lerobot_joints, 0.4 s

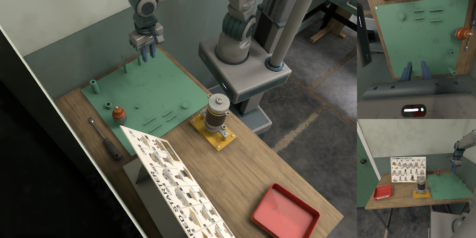R joints -25 9 -22 107 4 65 79, 484 39 199, 1 0 -100, 97 22 1, 24. Torso joints 423. Camera 701 711 910, -24 -46 -86, -90 44 1
{"j1.pos": -24.9, "j2.pos": 8.8, "j3.pos": -21.8, "j4.pos": 106.9, "j5.pos": 3.6, "j6.pos": 64.7, "j7.pos": 79.0, "grip.pos": 22, "t1.pos": 422.9}

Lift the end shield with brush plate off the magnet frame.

{"j1.pos": -33.2, "j2.pos": 3.8, "j3.pos": -16.0, "j4.pos": 108.2, "j5.pos": 1.1, "j6.pos": 67.8, "j7.pos": 94.1, "grip.pos": 28, "t1.pos": 422.9}
